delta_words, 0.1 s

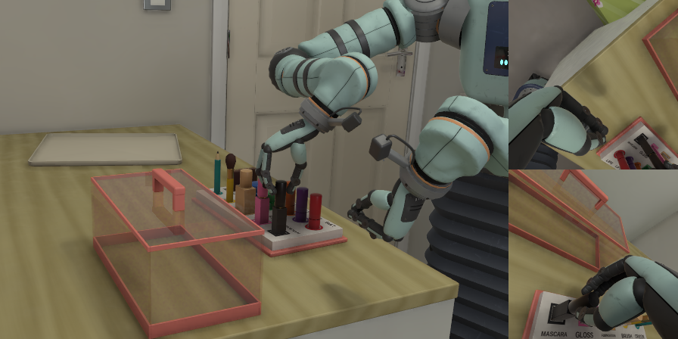R 54 292 941, 0 100 0, -100 0 1, 15, tips 12 25 104, 20 52 105, 6 52 106. L 151 279 787, -53 25 81, -16 -97 19, 0, tips 10 -34 103, 18 -39 104, 3 -42 105. Base. Camera 1195, 1 27 96, 100 -4 0

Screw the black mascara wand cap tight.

R down 1 ccw 13 open 10t500494500i500507500m500507500 L right 0t501498499i501498500m500501499 B500500500
